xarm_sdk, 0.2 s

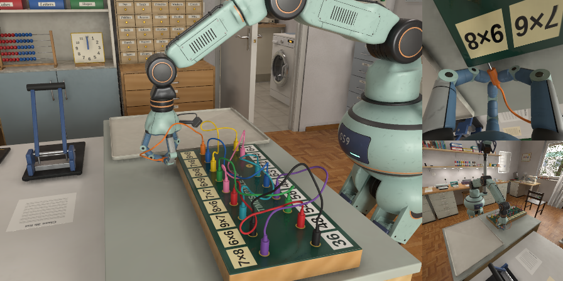R 653 -19 25, 1 -1 -100, 71 70 0, 13, tips 0 -13 131, 14 9 131, -11 7 132. Base. Camera 758 869 436, -24 -90 -37, -97 26 0
arm.set_servo_cartesian([652.9, -18.7, 25.0, -179.9, 0.7, 134.8])
arm.set_gripper_position(76)
arm.move_thumb(0.0, -13.1, 131.4)
arm.move_index(14.2, 8.9, 131.2)
arm.move_middle(-11.5, 6.6, 131.7)
base.move(0.0, 0.0, 0.0)

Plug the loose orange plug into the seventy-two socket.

arm.set_servo_cartesian([647.7, -18.3, 30.0, -179.8, 0.5, 134.6])
arm.set_gripper_position(0)
arm.move_thumb(0.0, -11.8, 130.3)
arm.move_index(6.5, 4.7, 126.8)
arm.move_middle(-5.2, 5.8, 128.4)
base.move(-0.1, 0.2, 0.0)
